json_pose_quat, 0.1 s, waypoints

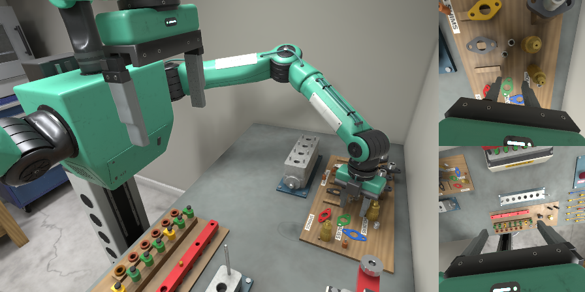R 465 -188 474, 0 0 -100, 0 -100 0, 110. L 707 219 45, 0 0 -100, 95 -30 0, 45. Base. Camera 674 -411 592, -47 73 -50, 87 49 -9
{"right": {"position": [0.465, -0.188, 0.474], "rotation": [0.000, -1.000, 0.000, 0.001], "gripper": 0.110}, "left": {"position": [0.707, 0.219, 0.045], "rotation": [0.002, -0.805, -0.593, -0.001], "gripper": 0.045}, "base": [0.000, 0.000, 0.000]}

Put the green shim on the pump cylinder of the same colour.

{"left": {"position": [0.696, 0.207, 0.045], "rotation": [0.002, -0.835, -0.551, -0.002]}, "base": [0.001, 0.000, 0.000]}
